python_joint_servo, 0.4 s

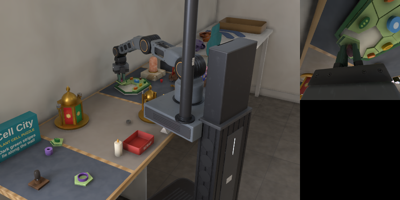R joints 7 77 40 0 64 16, 684 -75 871, -1 0 -100, -39 -92 0, 17. Torso joints 577. Base. Camera -849 1144 1693, 64 -62 -45, -69 -72 0
arm.servo_j([0.120, 1.336, 0.702, 0.001, 1.110, 0.278])
arm.gripper.move(0.017)
torso.move(0.577)
base.move(0.000, 0.000, 0.000)

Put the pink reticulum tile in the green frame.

arm.servo_j([0.121, 1.374, 0.682, 0.001, 1.086, 0.279])
arm.gripper.move(0.000)
